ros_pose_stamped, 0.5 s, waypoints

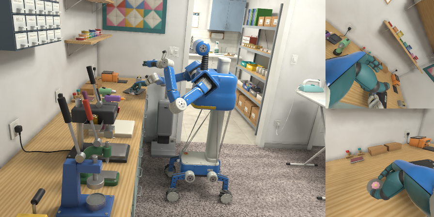R 644 -30 81, 50 50 -71, 71 -71 0, 24, tips 16 21 124, 15 75 125, 6 44 66. L 516 105 373, 17 -98 -5, -95 -18 24, 46, tips 15 -16 124, 21 -77 125, 4 -78 125. Base. Camera 495 2128 688, -5 -94 -33, -100 3 7
right_pose: {position: {x: 0.6443, y: -0.0303, z: 0.0814}, orientation: {x: -0.854, y: -0.352, z: -0.354, w: 0.147}}
right_gripper: {position: 0.0237}
right_thumb: {thumb_x: 0.0158, thumb_y: 0.0206, thumb_z: 0.1244}
right_index: {index_x: 0.0149, index_y: 0.0749, index_z: 0.1248}
right_middle: {middle_x: 0.0061, middle_y: 0.0438, middle_z: 0.0655}
left_pose: {position: {x: 0.5163, y: 0.1048, z: 0.3730}, orientation: {x: 0.605, y: -0.396, z: 0.471, w: 0.505}}
left_gripper: {position: 0.0461}
left_thumb: {thumb_x: 0.0145, thumb_y: -0.0163, thumb_z: 0.1242}
left_index: {index_x: 0.0211, index_y: -0.0771, index_z: 0.1254}
left_middle: {middle_x: 0.0042, middle_y: -0.0776, middle_z: 0.1250}
base: {forward: 0.0000, left: 0.0000, turn_left: 0.000}

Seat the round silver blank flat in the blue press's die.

right_pose: {position: {x: 0.5482, y: -0.1704, z: 0.1267}, orientation: {x: -0.854, y: -0.352, z: -0.354, w: 0.147}}
right_gripper: {position: 0.0088}
right_thumb: {thumb_x: 0.0150, thumb_y: 0.0254, thumb_z: 0.1235}
right_index: {index_x: 0.0153, index_y: 0.0707, index_z: 0.1242}
right_middle: {middle_x: 0.0061, middle_y: 0.0438, middle_z: 0.0654}
left_pose: {position: {x: 0.5157, y: 0.1031, z: 0.3733}, orientation: {x: 0.606, y: -0.396, z: 0.471, w: 0.505}}
left_thumb: {thumb_x: 0.0147, thumb_y: -0.0160, thumb_z: 0.1242}
left_index: {index_x: 0.0210, index_y: -0.0768, index_z: 0.1256}
left_middle: {middle_x: 0.0042, middle_y: -0.0773, middle_z: 0.1254}
